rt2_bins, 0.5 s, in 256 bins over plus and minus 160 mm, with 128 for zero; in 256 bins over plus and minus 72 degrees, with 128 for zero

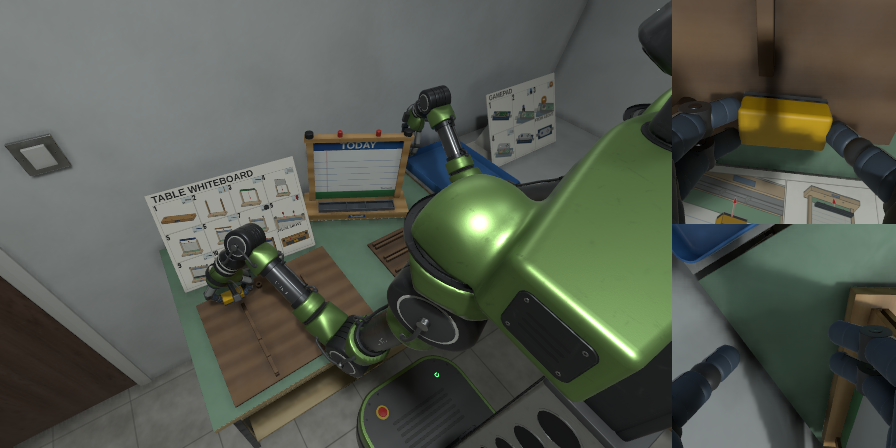R 723 -288 172, 11 10 -99, -92 38 -6, 60, tips 0 -39 145, 12 37 146, -12 38 146. L 530 458 48, 15 0 -99, 2 100 0, 55, tips 0 36 145, 12 -36 147, -12 -36 147. Base. Camera -45 468 874, 58 -35 -73, -51 -86 1

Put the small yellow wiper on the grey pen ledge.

0 128 128 128 128 128 128 133 128 128 128 128 128 128 128 128 128 128 129 144 128 128 128 174 128 128 128 128 128 128 128 129 127 128 128 128
